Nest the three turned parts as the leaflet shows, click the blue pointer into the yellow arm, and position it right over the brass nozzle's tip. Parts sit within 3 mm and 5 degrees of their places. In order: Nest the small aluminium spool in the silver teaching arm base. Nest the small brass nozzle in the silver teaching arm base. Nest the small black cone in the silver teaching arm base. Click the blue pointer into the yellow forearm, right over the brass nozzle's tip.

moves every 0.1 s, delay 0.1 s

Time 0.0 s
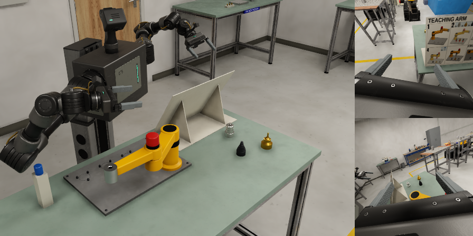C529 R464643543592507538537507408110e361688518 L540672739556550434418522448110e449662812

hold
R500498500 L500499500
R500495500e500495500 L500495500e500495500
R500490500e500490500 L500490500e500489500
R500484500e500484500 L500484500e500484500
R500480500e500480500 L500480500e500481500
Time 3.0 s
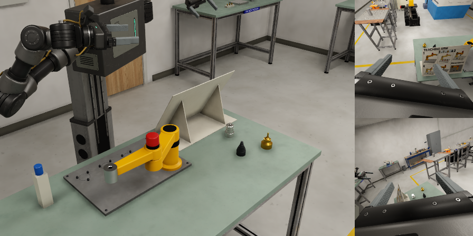C529 R464586543592507538537507408110e361631518 L541615739556550434418522448110e449604812

hold
L500499500
hold
hold
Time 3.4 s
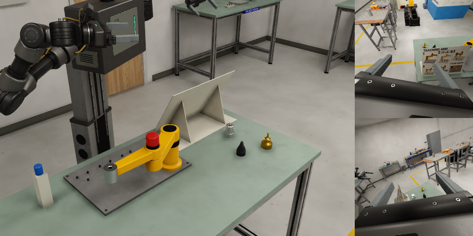C529 R465585543592507538537507408110e361631518 L540614739556550434418522448110e449604812

hold
B507500506
B521500517
B534501528
B536501531
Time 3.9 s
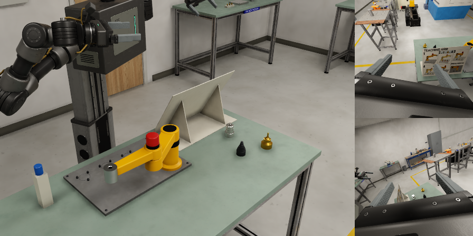C529 R468585544592506539539506408110e367630515 L540614741557549434419523446110e449604811

L508503498 B529501525
B514500511
L491497503
L486495504
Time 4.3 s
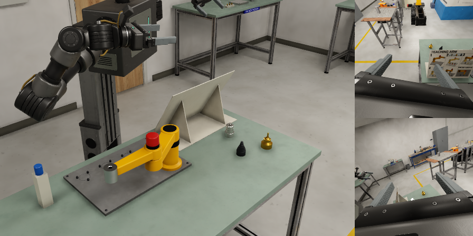C529 R493586541588508546545508411110e388630508 L551615743561551439422522441110e450604809

hold
hold
hold
hold
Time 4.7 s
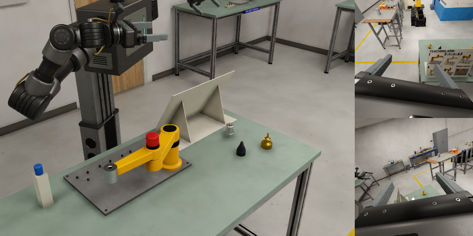C529 R486585543589506545545507411110e387630508 L545614745562549438423523441110e450604809

hold
hold
hold
R500501500500500500466
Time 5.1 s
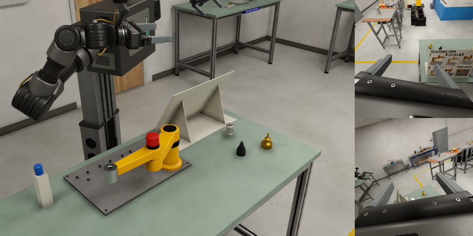C529 R489585543589507546545507411110e387630508 L547614744561550438423522441110e450604809

R506509501500499500500
R509517503500497500500
R511529507499495500500
R513539511499493501500
